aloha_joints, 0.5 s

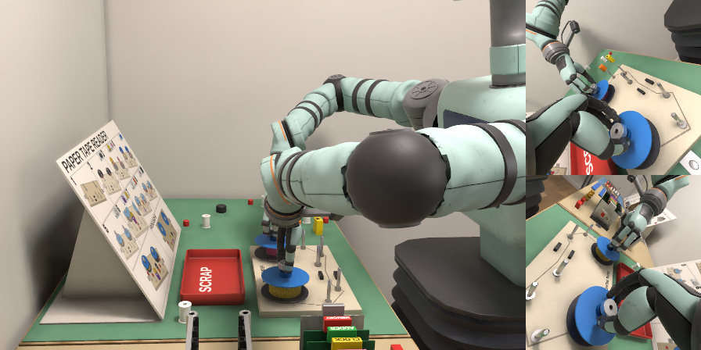R joints 65 83 -68 129 96 -46 6, 409 -184 73, 0 -1 -100, 41 91 -1, 28, tips 11 19 104, 18 60 105, 3 59 104. L joints 91 47 -85 111 106 -47 -3, 409 -13 75, 1 1 -100, 6 100 1, 25, tips 15 -22 103, 20 -59 105, 3 -59 104. Torso joints 204. Base. Camera 530 802 438, -9 -97 -25, -100 8 3
[1.583, 0.823, -1.486, 1.937, 1.851, -0.827, -0.050, 0.31, 0.015, -0.022, 0.103, 0.020, -0.059, 0.105, 0.003, -0.059, 0.104, 1.132, 1.452, -1.179, 2.245, 1.683, -0.801, 0.108, 0.34, 0.011, 0.019, 0.104, 0.018, 0.060, 0.105, 0.003, 0.059, 0.104, 0.204, 0.000, 0.000, 0.000]

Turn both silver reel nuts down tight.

[1.550, 0.750, -1.472, 2.190, 1.140, -1.362, 1.684, 0.35, 0.013, -0.019, 0.104, 0.018, -0.060, 0.105, 0.003, -0.059, 0.105, 1.205, 1.217, -1.141, 1.878, 2.499, -1.445, -0.944, 0.36, 0.012, 0.019, 0.104, 0.018, 0.059, 0.105, 0.003, 0.059, 0.105, 0.204, 0.000, 0.000, 0.000]
